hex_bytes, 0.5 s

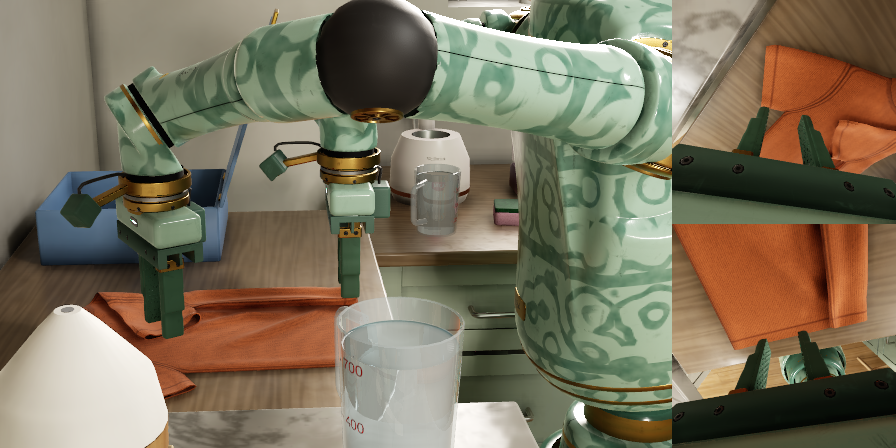R 13 394 1020, 0 100 0, -6 0 100, 34. L -177 387 897, 0 100 0, -53 0 85, 36. Base. Camera 460, 0 31 95, 100 0 0

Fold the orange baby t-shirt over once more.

800800800800800800AFF800800800800800800AC381580D863
